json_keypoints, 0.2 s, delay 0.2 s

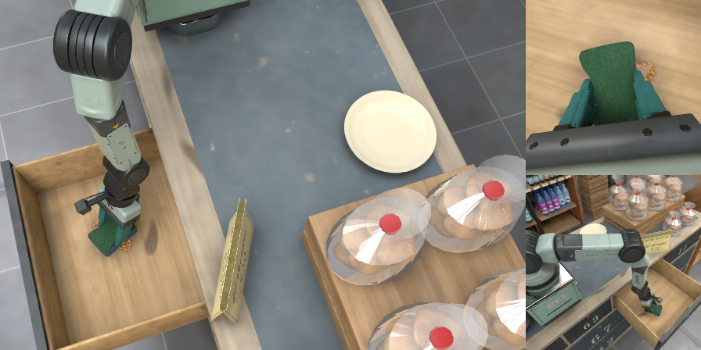R 430 -319 700, 24 -35 -90, -89 -44 -6, 50. Camera 909 -187 2013, -35 17 -92, 33 94 5
{"arm": {"points": [401.1, -276.4, 808.1, 461.1, -303.5, 701.9, 398.8, -334.2, 697.4]}}

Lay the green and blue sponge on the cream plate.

{"arm": {"points": [367.1, -291.4, 821.3, 426.2, -318.7, 714.9, 365.4, -348.7, 710.6]}}
